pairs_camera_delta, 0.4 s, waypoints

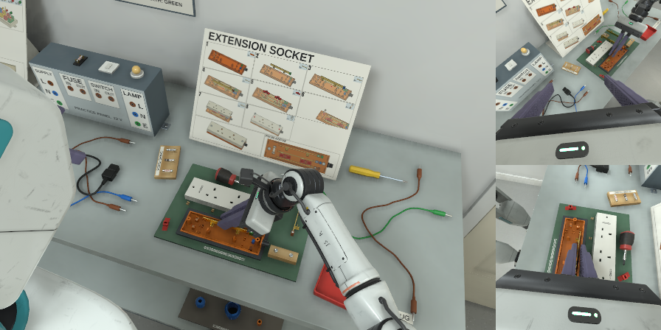R -51 129 903, -58 36 73, 31 -73 61, 9. L -349 -61 749, 52 22 82, 52 68 -52, 128. Camera 821, 3 -63 -78

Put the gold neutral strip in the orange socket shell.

R: position x=+0 y=-4 z=-5 grip=+6
